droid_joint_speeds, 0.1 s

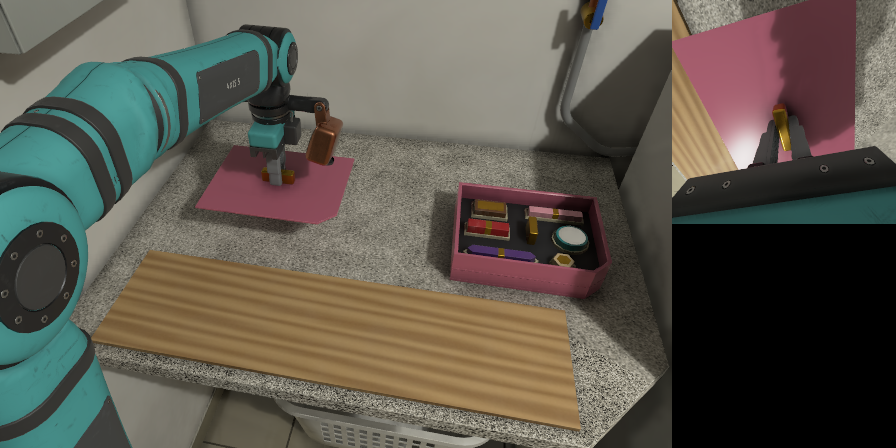R joints 7 0 105 1 74 88, 648 -74 112, 0 1 -100, 99 -10 0, 16. Camera -86 -274 678, 73 10 -68, 11 -99 -2

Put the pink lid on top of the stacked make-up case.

[0.38, 0.05, -0.05, 0.00, 0.00, -0.38, 0.93]
